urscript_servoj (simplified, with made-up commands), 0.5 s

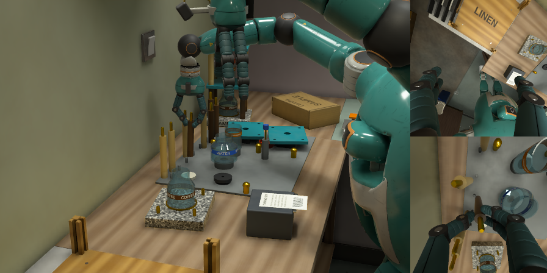R joints 95 95 -92 79 -73 79 18, 462 -549 149, 1 1 -100, -96 29 -1, 10, tips 0 -14 145, 12 12 147, -12 15 147. L joints 138 56 -85 62 -60 115 -48, 492 186 468, 0 0 -100, 0 -100 0, 126, tips 0 75 145, 12 -74 147, -12 -74 147. Torso joints 461. Base. Camera 671 1088 703, -14 -93 -34, -99 16 -1
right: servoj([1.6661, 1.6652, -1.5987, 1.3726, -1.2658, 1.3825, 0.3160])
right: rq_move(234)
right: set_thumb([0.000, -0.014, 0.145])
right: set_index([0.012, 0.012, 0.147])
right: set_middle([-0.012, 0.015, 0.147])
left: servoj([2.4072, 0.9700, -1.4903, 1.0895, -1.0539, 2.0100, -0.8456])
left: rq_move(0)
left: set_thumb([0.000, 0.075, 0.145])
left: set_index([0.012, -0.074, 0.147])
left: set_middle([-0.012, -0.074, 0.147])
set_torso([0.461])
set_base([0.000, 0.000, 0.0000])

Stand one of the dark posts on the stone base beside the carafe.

right: servoj([1.8007, 1.5292, -1.5300, 1.4186, -1.2923, 1.5272, 0.5480])
right: rq_move(255)
right: set_thumb([0.000, 0.006, 0.136])
right: set_index([0.012, -0.005, 0.140])
right: set_middle([-0.012, -0.002, 0.140])
left: servoj([2.4040, 0.9700, -1.4908, 1.0905, -1.0536, 2.0081, -0.8459])
